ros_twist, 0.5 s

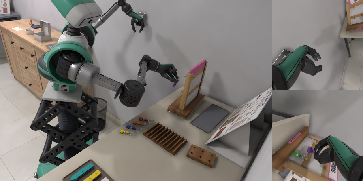R 616 -42 165, 65 -59 -48, 66 75 -4, 6, tips 15 36 124, 24 58 125, 6 58 125, -10 43 56, -22 41 51. L 445 424 331, 6 -2 -100, -100 5 -6, 21, tips 15 -29 124, 24 -65 125, 7 -65 125, -10 -40 66, -22 -39 59. Base. Camera 192 -1067 738, 16 84 -52, 99 -14 6

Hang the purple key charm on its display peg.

right_twist: {linear: {x: 0.087, y: 0.019, z: 0.050}, angular: {x: -0.26, y: -0.39, z: -0.10}}
right_gripper: {position: 0.000}
right_thumb: {thumb_x: 0.000, thumb_y: 0.000, thumb_z: 0.000}
right_index: {index_x: 0.000, index_y: 0.000, index_z: 0.000}
right_middle: {middle_x: 0.000, middle_y: 0.000, middle_z: 0.000}
right_ring: {ring_x: 0.000, ring_y: 0.000, ring_z: 0.000}
right_little: {little_x: 0.000, little_y: 0.000, little_z: 0.000}
left_twist: {linear: {x: 0.000, y: 0.000, z: 0.000}, angular: {x: 0.00, y: 0.00, z: 0.00}}
left_gripper: {position: 0.021}
left_thumb: {thumb_x: 0.000, thumb_y: 0.000, thumb_z: 0.000}
left_index: {index_x: 0.000, index_y: 0.000, index_z: 0.000}
left_middle: {middle_x: 0.000, middle_y: 0.000, middle_z: 0.000}
left_ring: {ring_x: 0.000, ring_y: 0.000, ring_z: 0.000}
left_little: {little_x: 0.000, little_y: 0.000, little_z: 0.000}
cmd_vel: {linear: {x: 0.000, y: 0.000}, angular: {z: 0.000}}
